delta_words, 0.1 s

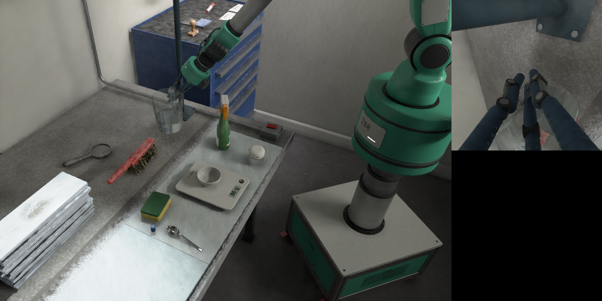R -195 810 1295, -61 79 7, 74 53 42, 16. Camera 944, 2 64 77, 100 -3 0

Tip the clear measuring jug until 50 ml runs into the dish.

R right 11 up 15 near 19 tipnear 1 ccw 8 close 16
